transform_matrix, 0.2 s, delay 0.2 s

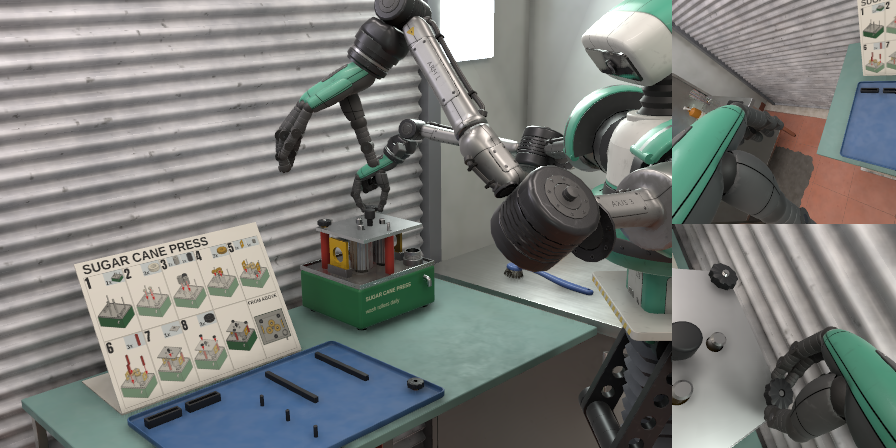R 486 -683 234, 1 -6 -100, 99 -15 2, 25, tips 15 24 125, 24 64 125, 6 65 125, -10 43 56, -22 42 51. L 504 208 526, 0 0 -100, -100 0 0, 96, tips 15 12 123, 21 -106 124, 4 -106 125, -13 -107 122, -28 -104 102. Base. Camera 403 1315 739, 8 -96 -26, -100 -8 -4
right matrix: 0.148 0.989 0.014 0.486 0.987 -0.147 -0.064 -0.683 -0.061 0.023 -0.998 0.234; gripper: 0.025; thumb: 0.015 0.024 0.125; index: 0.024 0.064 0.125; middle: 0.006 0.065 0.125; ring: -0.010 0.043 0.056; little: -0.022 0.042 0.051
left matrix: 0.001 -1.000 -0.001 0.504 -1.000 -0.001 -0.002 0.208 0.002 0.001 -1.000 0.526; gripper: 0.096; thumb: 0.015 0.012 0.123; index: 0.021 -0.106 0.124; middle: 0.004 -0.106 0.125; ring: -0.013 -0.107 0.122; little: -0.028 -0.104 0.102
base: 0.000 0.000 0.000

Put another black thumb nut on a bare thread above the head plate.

right matrix: 0.627 0.779 -0.004 0.484 0.779 -0.627 -0.007 -0.685 -0.008 0.001 -1.000 0.232; gripper: 0.009; thumb: 0.016 0.041 0.120; index: 0.023 0.057 0.123; middle: 0.006 0.054 0.121; ring: -0.010 0.043 0.055; little: -0.021 0.041 0.052
left matrix: 0.001 -1.000 -0.001 0.504 -1.000 -0.001 -0.002 0.207 0.002 0.001 -1.000 0.526
